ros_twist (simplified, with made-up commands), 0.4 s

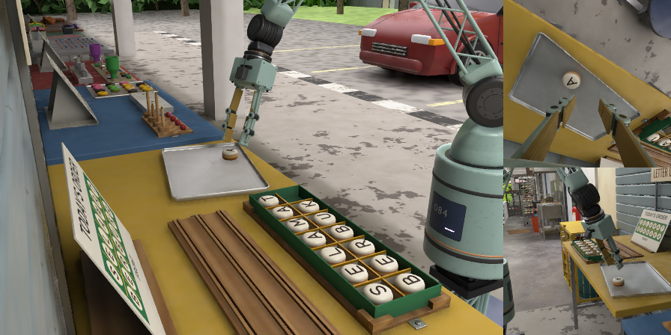R 647 -395 88, 39 18 -90, -38 92 2, 61. Camera 1198 912 532, -39 -85 -36, -91 42 -1

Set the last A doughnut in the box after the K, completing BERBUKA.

twist: {linear: {x: 0.001, y: -0.117, z: -0.039}, angular: {x: 0.01, y: 0.00, z: -0.12}}
gripper: {position: 0.061}
